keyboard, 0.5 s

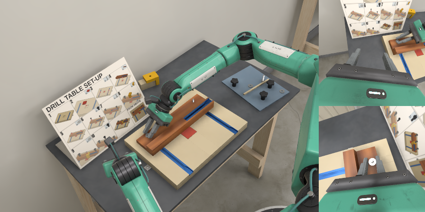R -126 1122 925, -53 74 -40, -61 0 79, 24. L -219 994 706, -30 67 68, 92 2 38, 70. Base. Camera 2013, -5 72 69, 100 7 0

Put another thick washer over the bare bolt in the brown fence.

R> d5 r16 w2 z9
